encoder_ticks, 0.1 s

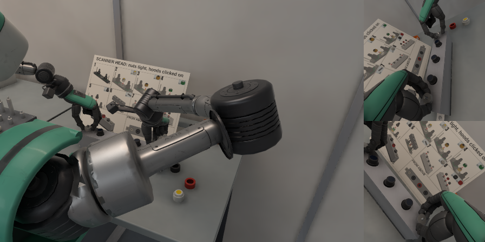R joints 128 50 -127 120 64 -48 64, 507 -128 93, 0 -2 -100, 95 30 -1, 16, tips 16 30 124, 24 63 125, 6 60 125, -10 42 57, -22 41 51. L joints 118 54 -118 109 99 -39 -4, 508 119 93, -1 0 -100, -59 81 0, 16, tips 14 -30 124, 24 -62 126, 6 -60 125, -10 -42 56, -22 -42 51. Torso joints 222. Base. Camera -136 -461 598, 82 29 -50, 37 -93 5
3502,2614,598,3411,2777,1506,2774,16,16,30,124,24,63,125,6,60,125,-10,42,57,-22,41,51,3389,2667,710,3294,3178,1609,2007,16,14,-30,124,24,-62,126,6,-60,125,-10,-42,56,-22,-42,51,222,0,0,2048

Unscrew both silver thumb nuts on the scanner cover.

3494,2648,587,3364,2953,1630,2411,1,16,49,117,23,53,122,5,51,120,-11,43,56,-21,41,52,3404,2668,696,3370,2910,1577,2433,1,19,-50,118,22,-50,122,6,-52,121,-10,-42,57,-22,-42,51,224,0,0,2048
